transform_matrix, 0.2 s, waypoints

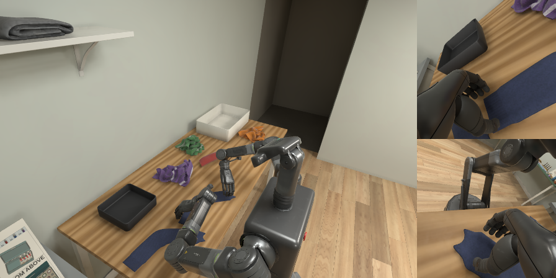R 354 -407 44, -2 2 -100, -71 70 3, 55, tips 15 12 124, 21 81 125, 4 82 125, -12 83 122, -28 85 109. L 453 -109 43, 3 0 -100, -98 -18 -3, 54, tips 15 -12 124, 21 -81 125, 4 -82 125, -13 -82 122, -28 -84 110. Base. Camera -58 650 1052, 41 -76 -50, -86 -50 5
right matrix: -0.699 -0.715 -0.024 0.354 -0.715 0.699 0.021 -0.407 0.002 0.032 -0.999 0.044; gripper: 0.055; thumb: 0.015 0.012 0.124; index: 0.021 0.081 0.125; middle: 0.004 0.082 0.125; ring: -0.012 0.083 0.122; little: -0.028 0.085 0.109
left matrix: 0.176 -0.984 0.032 0.453 -0.984 -0.176 0.002 -0.109 0.004 -0.032 -0.999 0.043; gripper: 0.054; thumb: 0.015 -0.012 0.124; index: 0.021 -0.081 0.125; middle: 0.004 -0.082 0.125; ring: -0.013 -0.082 0.122; little: -0.028 -0.084 0.110
base: 0.000 0.000 0.000

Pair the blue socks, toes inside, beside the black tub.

right matrix: -0.702 -0.712 -0.024 0.354 -0.712 0.702 0.018 -0.407 0.004 0.030 -1.000 0.031; index: 0.021 0.082 0.125; middle: 0.004 0.083 0.125; ring: -0.012 0.082 0.122
left matrix: 0.175 -0.984 0.031 0.454 -0.985 -0.175 0.001 -0.108 0.004 -0.031 -1.000 0.029; gripper: 0.055; little: -0.027 -0.084 0.110
